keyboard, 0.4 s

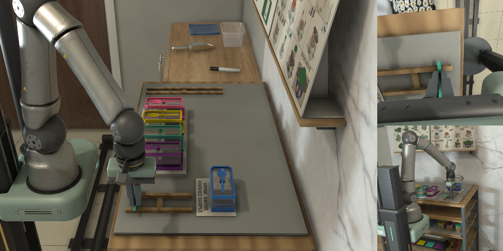R -138 755 848, 0 100 4, -100 0 1, 5. Base. Camera 799, 0 53 85, 100 0 0

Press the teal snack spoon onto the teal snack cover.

> d7 r61 w28 q9 x5
